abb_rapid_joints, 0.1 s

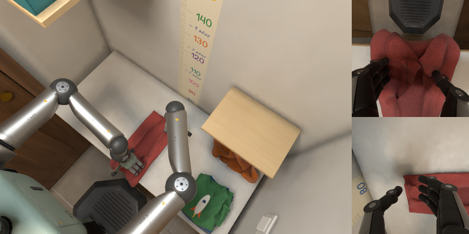R joints 84 13 -95 61 -75 -5 -44, 656 -77 87, 11 5 -99, -99 -3 -12, 34, tips 0 -27 145, 23 25 146, 0 25 147, -23 25 147. L joints 83 10 -109 107 -71 -13 95, 382 -6 24, 0 -3 -100, 1 100 -3, 93, tips 0 58 145, 23 -53 147, 0 -54 147, -23 -53 147. Torso joints 743. Base. Camera 372 -292 1176, 28 21 -94, 62 -78 1
T_ROB_R: MoveAbsJ [84.2,13.0,-95.4,61.1,-74.8,-5.0,-43.8], vmax, fine, tool0;
T_ROB_R: g_MoveTo 34.3;
T_ROB_R: Set_thumb [0.0,-26.8,145.3];
T_ROB_R: Set_index [23.0,25.2,146.5];
T_ROB_R: Set_middle [0.0,25.2,146.7];
T_ROB_R: Set_ring [-23.0,25.0,146.7];
T_ROB_L: MoveAbsJ [82.7,10.4,-109.2,107.4,-70.5,-13.4,95.0], vmax, fine, tool0;
T_ROB_L: g_MoveTo 93.5;
T_ROB_L: Set_thumb [0.0,57.5,144.7];
T_ROB_L: Set_index [23.0,-53.3,146.8];
T_ROB_L: Set_middle [0.0,-53.7,146.8];
T_ROB_L: Set_ring [-23.0,-53.1,147.1];
Set_torso [743.5];
Set_base [0.0,0.0,0.0];

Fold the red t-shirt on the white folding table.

T_ROB_R: MoveAbsJ [83.7,12.8,-94.6,60.0,-75.1,-4.9,-40.8], vmax, fine, tool0;
T_ROB_R: Set_thumb [0.0,-26.2,145.2];
T_ROB_R: Set_index [23.0,25.3,146.4];
T_ROB_R: Set_middle [0.0,25.4,146.6];
T_ROB_R: Set_ring [-23.0,25.5,146.7];
T_ROB_L: MoveAbsJ [83.0,10.5,-109.6,109.1,-70.1,-13.6,96.5], vmax, fine, tool0;
T_ROB_L: g_MoveTo 92.3;
T_ROB_L: Set_thumb [0.0,55.5,144.7];
T_ROB_L: Set_index [23.0,-53.6,146.8];
T_ROB_L: Set_middle [0.0,-53.6,146.7];
T_ROB_L: Set_ring [-23.0,-53.5,147.0];
Set_torso [742.4];
